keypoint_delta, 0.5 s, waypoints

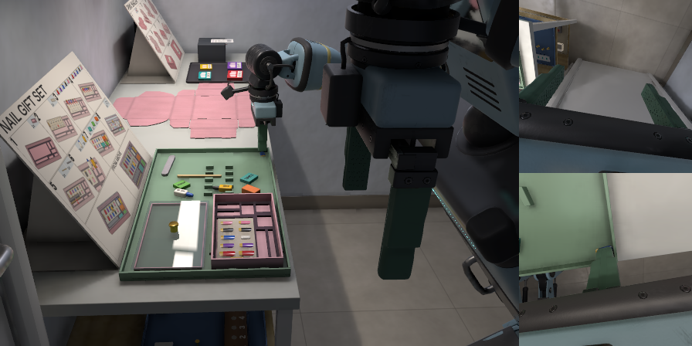R 15 506 1115, 0 100 0, -12 0 99, 0. L 91 203 326, 0 100 0, 5 0 -100, 110. Base. Camera 536, 1 46 89, 100 -2 0

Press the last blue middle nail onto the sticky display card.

R501510500500501495499501503 L500500500 B500500500
